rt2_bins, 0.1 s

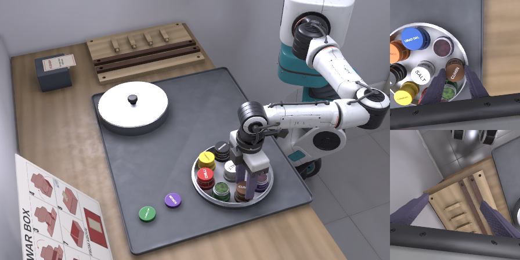R 514 -107 253, 0 0 -100, 0 100 0, 128. L 160 636 54, 0 0 -100, -60 80 0, 46. Base. Camera 100 1378 983, 19 -69 -69, -97 -25 -1

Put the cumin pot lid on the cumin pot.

0 128 128 128 128 128 128 0 128 128 128 128 128 128 139 128 128 128
